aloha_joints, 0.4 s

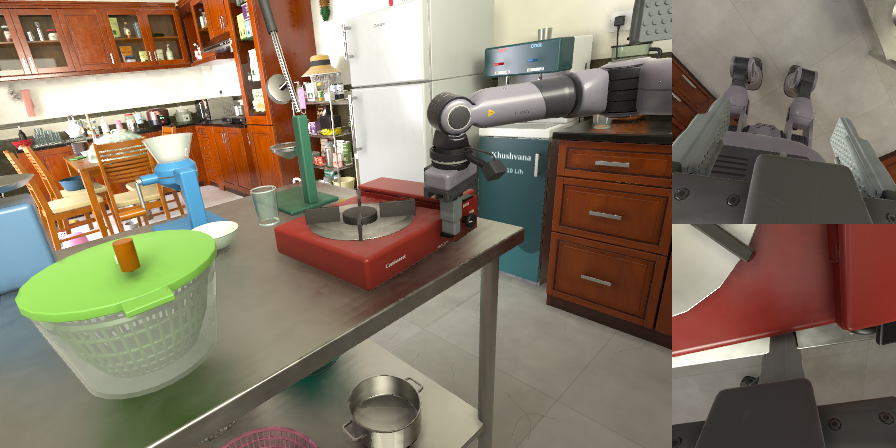R joints 75 83 -77 98 -99 91 -125, 384 -518 60, -1 -13 -99, -65 -76 11, 0. L joints 139 4 -97 77 -42 97 -106, 341 -16 350, 0 0 -100, 0 -100 0, 94. Torso joints 303. Camera 483 171 338, 16 -92 -35, -99 -12 -11
[2.423, 0.069, -1.699, 1.351, -0.727, 1.701, -1.856, 1.00, 1.309, 1.455, -1.337, 1.712, -1.722, 1.595, -2.184, 0.00, 0.303]

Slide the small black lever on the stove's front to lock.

[2.422, 0.066, -1.700, 1.347, -0.727, 1.702, -1.858, 1.00, 1.285, 1.453, -1.350, 1.707, -1.730, 1.560, -2.182, 0.00, 0.303]
